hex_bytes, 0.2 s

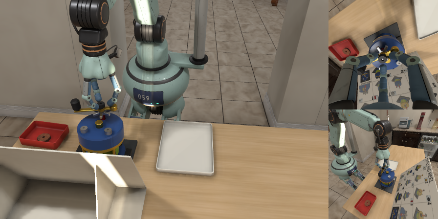R -177 470 723, -1 100 0, 49 1 -87, 30, tips 0 -22 147, 21 12 147, -19 11 147. Base. Camera 661, 0 57 82, 100 0 0

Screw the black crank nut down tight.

7F87F87FC803805487CB08008008007F47F1800800800800800800800
